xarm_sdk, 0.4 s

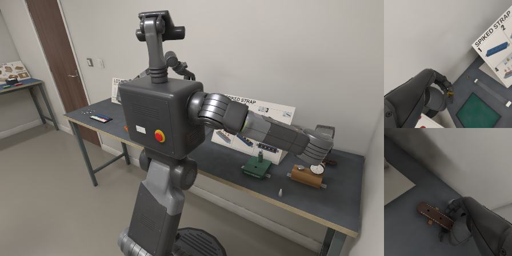R 541 -493 20, 0 0 -100, 100 0 0, 51, tips 15 14 124, 23 80 126, 6 80 125, -10 40 66, -22 39 59. L 480 250 304, 0 0 -100, -97 25 0, 7, tips 15 -36 124, 24 -57 125, 6 -58 125, -10 -43 56, -22 -42 50. Base. Camera -550 -565 699, 70 56 -45, 60 -80 -7
right.set_servo_cartesian([540.8, -493.0, 20.2, 179.8, 0.0, 90.0])
right.set_gripper_position(448)
right.move_thumb(15.0, 14.0, 124.5)
right.move_index(23.3, 79.7, 125.7)
right.move_middle(6.1, 79.6, 125.2)
right.move_ring(-9.8, 40.3, 66.4)
right.move_little(-21.6, 39.4, 59.1)
left.set_servo_cartesian([479.7, 249.9, 303.6, -180.0, 0.0, -104.5])
left.set_gripper_position(59)
left.move_thumb(14.7, -35.8, 124.2)
left.move_index(24.2, -57.2, 125.2)
left.move_middle(5.9, -57.7, 125.4)
left.move_ring(-10.1, -43.3, 55.5)
left.move_little(-22.3, -42.1, 50.5)
base.move(0.0, 0.0, 0.0)

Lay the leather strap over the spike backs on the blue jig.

right.set_servo_cartesian([540.8, -494.0, 20.8, 179.8, 0.0, 90.0])
right.set_gripper_position(392)
right.move_thumb(15.0, 19.0, 124.5)
right.move_index(23.3, 74.7, 125.7)
right.move_middle(6.1, 74.6, 125.2)
right.move_ring(-10.4, 40.5, 65.7)
right.move_little(-21.4, 39.4, 59.1)
left.set_servo_cartesian([479.6, 249.8, 303.7, -180.0, 0.0, -104.5])
left.set_gripper_position(0)
left.move_thumb(14.5, -43.7, 121.9)
left.move_index(22.2, -52.1, 123.2)
left.move_middle(6.4, -53.4, 123.3)
left.move_ring(-10.3, -42.7, 55.9)
left.move_little(-22.0, -42.1, 50.4)
